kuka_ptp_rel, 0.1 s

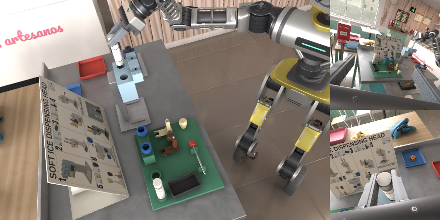R joints 82 61 -34 93 -139 99 36, 529 -491 355, 70 -43 -57, -52 -85 0, 24. L joints 31 54 40 112 -63 88 -8, 348 337 395, 59 -80 -7, -80 -60 8, 110. Torso joints 391. Camera 895 131 833, -41 -48 -78, -66 75 -11

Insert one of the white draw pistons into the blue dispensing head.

R: PTP_REL {A1 -0.99, A2 0.45, A3 0.09, A4 0.47, A5 0.12, A6 -0.64, A7 0.47}
R: GRIP(14.4)
